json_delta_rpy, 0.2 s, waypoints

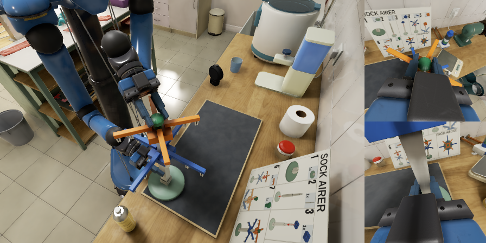R 641 -143 1143, 92 29 -27, 30 -95 0, 26. L 646 -143 1435, 84 -11 -54, -14 -99 -1, 35. Base. Camera 947 -328 1832, -48 44 -76, 68 73 0

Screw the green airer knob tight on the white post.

{"right": {"position": {"x": 0.3, "y": 0.5, "z": -0.5}, "rotation": {"roll": 0.3, "pitch": -0.7, "yaw": 0.1}, "grip": 0.15}, "left": {"position": {"x": 1.4, "y": -1.6, "z": -1.3}, "rotation": {"roll": 0.0, "pitch": 0.0, "yaw": -18.0}, "grip": 0.31}, "base": {"forward": -0.1, "left": 0.0, "turn_left": 0.0}}
